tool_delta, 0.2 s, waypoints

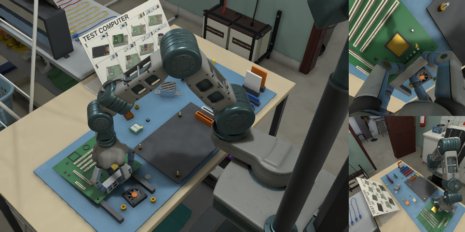R -179 1010 711, 8 99 -7, 76 -11 -65, 17, tips 0 -18 157, 62 0 157, 0 19 157, -61 0 157. Base. Camera 1070, 0 72 70, 100 -1 0

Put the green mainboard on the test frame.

R500500500500500500485t500529481i450500485m500460469r549500485 B500500500
